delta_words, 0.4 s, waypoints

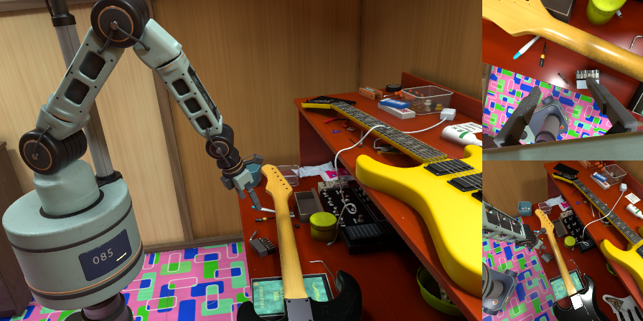R -28 567 967, 27 94 20, 53 2 -84, 76. Camera 704, -4 41 91, 100 10 0

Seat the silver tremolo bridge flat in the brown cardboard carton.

R right 11 down 68 near 54 tipnear 9 cw 7 tipleft 14
